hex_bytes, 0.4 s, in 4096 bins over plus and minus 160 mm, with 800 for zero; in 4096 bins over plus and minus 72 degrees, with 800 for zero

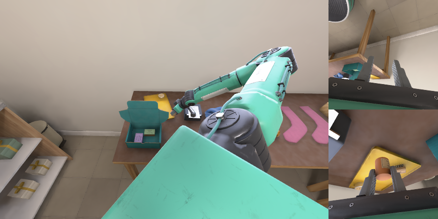R 67 649 599, -40 86 30, -60 0 -80, 31. L -693 510 47, 34 82 46, -80 0 61, 40. Base. Head -52 46. Camera 739, 0 72 69, 100 0 0

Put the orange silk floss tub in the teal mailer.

99FBA45F08FF8039ADBF6800800800800800800A21800800800800800
